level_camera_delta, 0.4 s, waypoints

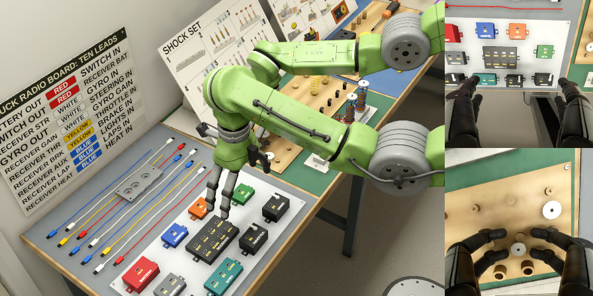R 50 904 981, 0 100 0, -75 0 -66, 33, tips 19 -25 130, 18 25 131, -18 24 130, -18 -24 130. L -29 759 680, 0 100 0, 61 0 79, 126, tips 18 74 147, 18 -74 147, -18 -74 147, -18 74 147. Base. Camera 910, -6 69 72, 100 8 0

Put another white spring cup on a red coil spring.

R501503500501498501501t500499500i500500500m500500500r500500500 L500500500 B500500500
